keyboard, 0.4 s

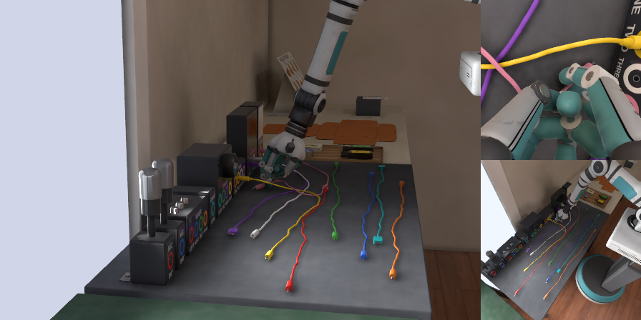R 84 505 2000, -41 91 -10, -50 -13 86, 20, tips 0 19 117, 11 -5 146, 6 11 146, 17 -14 97, 23 8 75. Base. Camera 519, 0 21 98, 100 0 0

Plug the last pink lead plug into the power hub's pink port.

> r17 w1 k1 e6 j6 z2
